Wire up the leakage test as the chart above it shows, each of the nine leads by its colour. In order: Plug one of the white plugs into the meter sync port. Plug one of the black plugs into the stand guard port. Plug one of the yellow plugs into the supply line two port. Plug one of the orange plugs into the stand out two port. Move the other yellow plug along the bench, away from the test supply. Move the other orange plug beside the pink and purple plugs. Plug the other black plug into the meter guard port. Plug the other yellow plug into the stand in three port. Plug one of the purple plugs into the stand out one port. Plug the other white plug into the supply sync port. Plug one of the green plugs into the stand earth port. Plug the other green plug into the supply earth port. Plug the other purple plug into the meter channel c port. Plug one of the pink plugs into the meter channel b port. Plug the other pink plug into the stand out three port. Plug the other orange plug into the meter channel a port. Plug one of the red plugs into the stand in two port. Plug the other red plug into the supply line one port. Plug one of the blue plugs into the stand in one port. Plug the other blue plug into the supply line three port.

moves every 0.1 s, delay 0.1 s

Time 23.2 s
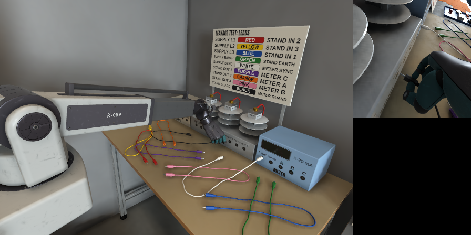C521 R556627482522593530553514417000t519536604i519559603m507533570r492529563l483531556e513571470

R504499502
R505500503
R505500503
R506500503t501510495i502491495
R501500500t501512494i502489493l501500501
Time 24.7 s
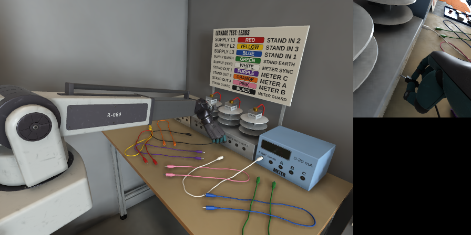C521 R557627483522593530553514417000t518537605i519557603m507533570r492529563l483531556e513571470

R490497492499496501500
R491497492499494502500
R495498495499496501500
hold
hold
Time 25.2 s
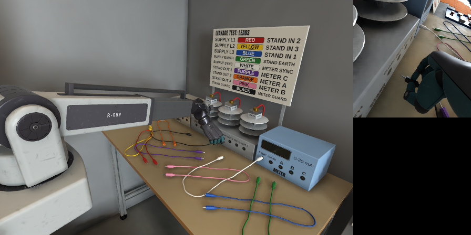C521 R553626479519593530558514420000t518537605i519557603m507533570r492529563l483531556e509570466

R501500500
R502500501500499500500
R504500502500497500500
R505500502500496501500
R504500502500496501500
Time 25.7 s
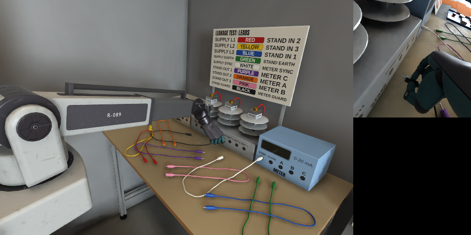C521 R554626480518594530561514422000t518537605i519557603m507533570r492529563l483531556e510570466

R504500502500497500500
R504500502500497500500
R505500502
R505500502500498500500
R505500503
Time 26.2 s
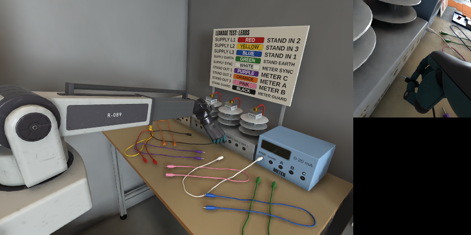C521 R556626482516594531565514425000t518537605i519557603m507533570r492529563l483531556e512570466

R504500503
R505500502
R505500502
R505500503
R505500503
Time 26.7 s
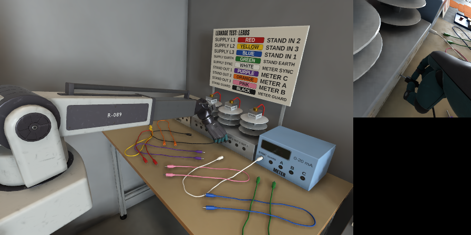C521 R558626483516594531565514425000t518537605i519557603m507533570r492529563l483531556e514570467

R505500503
R506500503t502511492i502492495
R505500503t502513491i502490494
Rt502515490i502488493
Rt502517488i502487491
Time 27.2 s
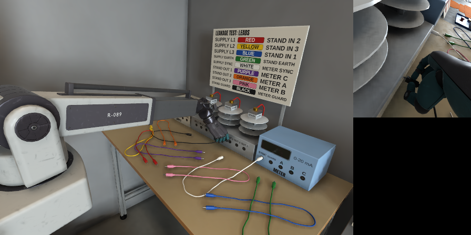C521 R559626484516594531565514425000t518537605i520557603m507533570r492529563l483531556e516570468

Rt503519487i503485489
Rt503520486i502484488
hold
hold
hold
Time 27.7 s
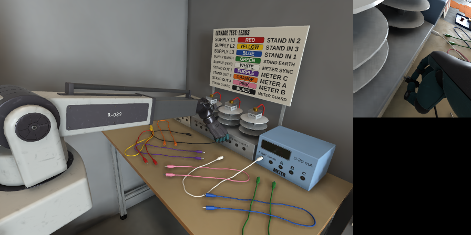C521 R560626484516594531565514425000t517537605i519557603m507533570r492529563l483531556e516570469

hold
R504501502500501500500t504521484i504483487
R505501504500502500500t504522483i504482486
R506501506500503500500
R507501507500504500500
R508501507500504500500
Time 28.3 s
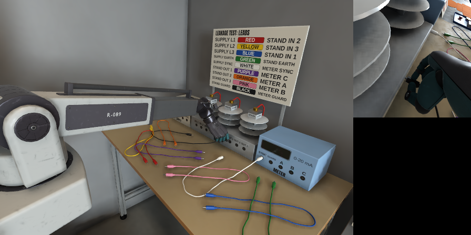C521 R561626485518594530562513422000t516538604i519557603m507533570r492529563l483531556e517570471

R507501506500503501500
hold
hold
R503501502500498500500
R501501500500496500500
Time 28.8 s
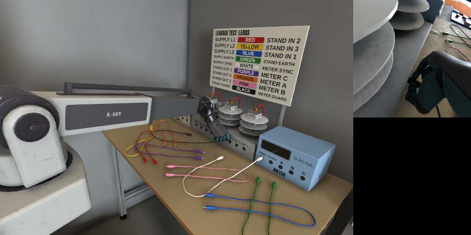C521 R561626486518594530560514421000t515538604i519558603m507533570r492529563l483531556e518570472

R500501499500495500500
R499501498500496500500
R499501498
Rt502518487i503485489
Rt502518487
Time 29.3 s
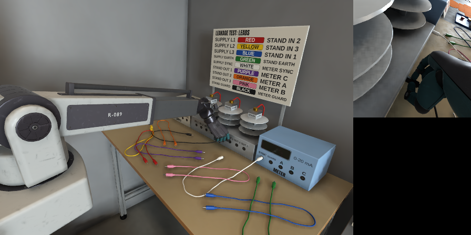C521 R561626485517594531564514424000t517538605i519557603m507533570r492529563l483531556e517570470

Rt503520485i504483488
Rt502517489i503486491
R500501500t501506496i501495497r500500499
R501501500500501500500t500499500i500501500r500500499l499500500
Rr499500500l499500500
Rt500499500i500501500r499500500l501500500
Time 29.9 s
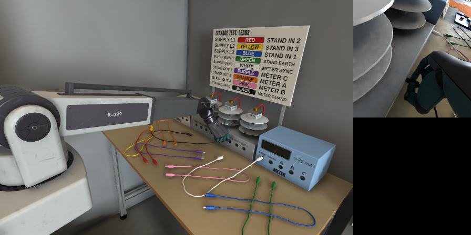C521 R561626485517594531563514424000t517536605i519559603m507533570r492529563l482531556e517570470

Rt500499500i500501501r500500501l501500500
R500499500t500497500i500503501r501500500
R497489498t500495500i499505501
R491479494500499500500
R477477485500498500500t500498500m500501506r499500503l500500505
R462480477500496499500t501500500m500502509r499501507
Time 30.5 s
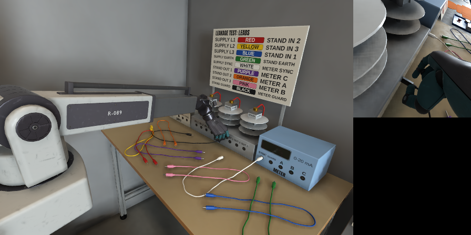C521 R556619482517594531564514425003t517531605i518564604m507533571r493529564l482530557e512564466

R449488474500492498500m500501506r499500505l500501510
R441496474500488498500t500501499m500502509r499502509l500501505
R437501474499485498500m500502505l501500506
R437501476499483497500m500502505r500502506l501500505
R442501478500484497500i500499501m499501503r500501503l500501502
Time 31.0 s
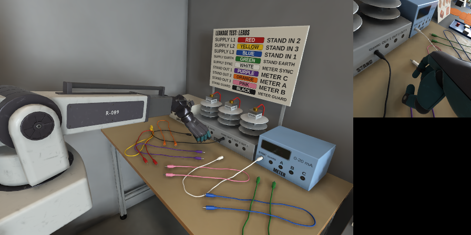C521 R524616468514593534581510441003t517532604i518564604m507536582r491531576l483531567e480562445

R448501480500485498500l500501502
R459501484500488499500m500501502l499501503
R471501489500492499500m500501502l500501503
R486501494l500501502
Rm500500502
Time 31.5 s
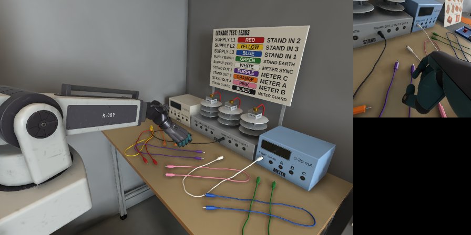C521 R505616461511592537590506457003t517532604i518563605m506536585r491531578l482532570e462562431

hold
hold
hold
B502506500
B505515500
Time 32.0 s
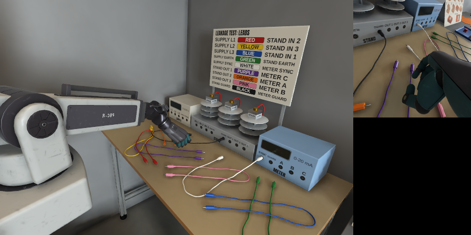C521 R505616461510592537590507457003t517532604i518563605m506536587r491532578l482532570e461562431

B508526500
B511536499
B514545499
B516552500
B518558500
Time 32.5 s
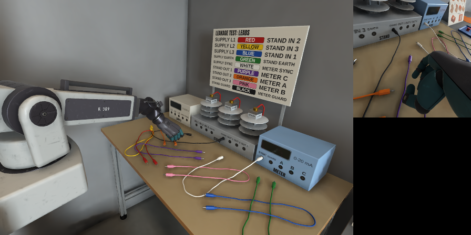C521 R494616480510592537590507457003t517532604i518563605m506536587r491532578l482532570e450562449

B520563499
B520564499
B520563499
B519561499
B517556499
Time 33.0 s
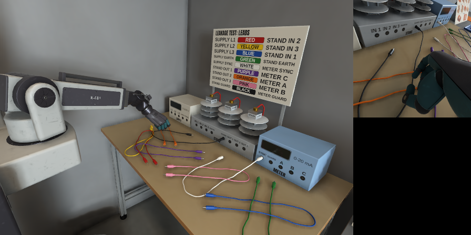C521 R476616510511592537590507457003t517532604i518563605m506536587r491532578l482532570e433562480

B515550499
B513542499
B510532500
B507522500
B504511500
